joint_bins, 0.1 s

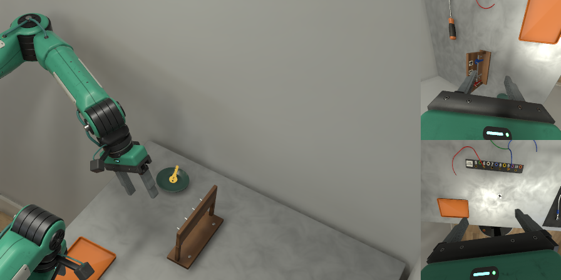R joints 104 20 -87 95 -76 96 -105, 556 -17 234, 0 0 -100, 0 -100 0, 110. L joints 98 66 -93 110 -99 68 -62, 628 343 171, 46 -13 -88, -83 27 -48, 65. Torso joints 545. Base. Camera 952 -682 1438, -12 69 -71, 96 25 8

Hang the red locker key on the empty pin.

128 128 128 128 128 128 128 255 122 134 129 130 119 115 150 132 128 128 128 128
